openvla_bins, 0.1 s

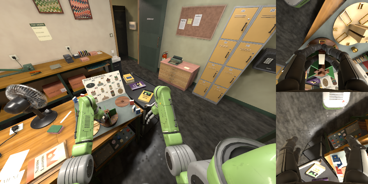R 137 198 685, 0 77 64, -97 15 -18, 126, tips 18 -74 147, 18 74 147, -18 74 147, -18 -74 147. L -282 220 728, 5 63 77, -97 -15 18, 0, tips 19 5 146, 18 -8 146, -18 -15 146, -18 15 146. Base. Head -14 40. Camera 803, 0 -76 -64

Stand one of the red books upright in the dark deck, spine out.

128 128 128 128 128 128 255 128 128 128 128 128 128 128 128 128 128 128 128 128 128 128 127 129 128 0 128 128 128 128 128 128 128 128 128 128 128 128 128 128 128 128 128
